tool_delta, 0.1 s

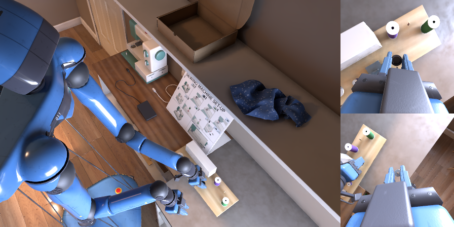R 66 1237 361, 49 86 -10, -20 1 -98, 19. L 174 1337 529, 50 87 -5, -9 0 -100, 30. Base. Camera 2168, 0 81 59, 100 0 0

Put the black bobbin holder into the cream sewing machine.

R500500500500500500481 L498492463500500500471 B500500500
